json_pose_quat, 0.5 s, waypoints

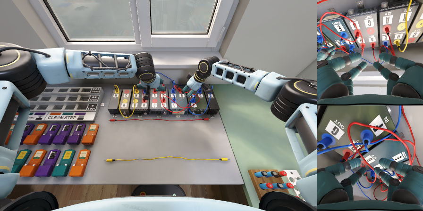R 618 -168 109, 18 21 -96, -77 64 0, 32, tips 19 -24 109, 19 24 109, -19 17 131, -19 -17 131. L 577 26 197, 47 -9 -88, 17 98 -1, 32, tips 19 24 109, 19 -24 109, -19 -16 131, -19 16 131. Base. Head 0 53. Camera 129 -1 637, 60 0 -80, 0 -100 0
{"right": {"position": [0.618, -0.168, 0.109], "rotation": [0.126, -0.421, 0.896, 0.060], "gripper": 0.032, "thumb": [0.019, -0.024, 0.109], "index": [0.019, 0.024, 0.109], "middle": [-0.019, 0.017, 0.131], "ring": [-0.019, -0.017, 0.131]}, "left": {"position": [0.577, 0.026, 0.197], "rotation": [0.246, 0.083, 0.965, -0.028], "gripper": 0.032, "thumb": [0.019, 0.024, 0.109], "index": [0.019, -0.024, 0.109], "middle": [-0.019, -0.016, 0.131], "ring": [-0.019, 0.016, 0.131]}, "base": [0.000, 0.000, 0.000], "head": [0.001, 0.925]}

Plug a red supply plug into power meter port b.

{"right": {"position": [0.618, -0.167, 0.089], "rotation": [0.116, -0.437, 0.890, 0.056], "middle": [-0.019, 0.016, 0.132]}, "left": {"position": [0.576, 0.026, 0.197], "middle": [-0.019, -0.015, 0.131], "ring": [-0.019, 0.016, 0.130]}}
